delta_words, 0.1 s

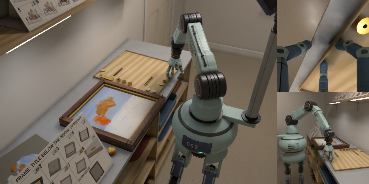R 254 1089 1699, 0 100 0, -88 0 47, 53, tips 0 -34 147, 30 19 147, -29 19 147. Base. Camera 1110, 1 59 81, 100 -1 0

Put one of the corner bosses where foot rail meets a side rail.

R right 19 near 8 tipaway 0 close 1t500500500i500497499m499498499 B500500500
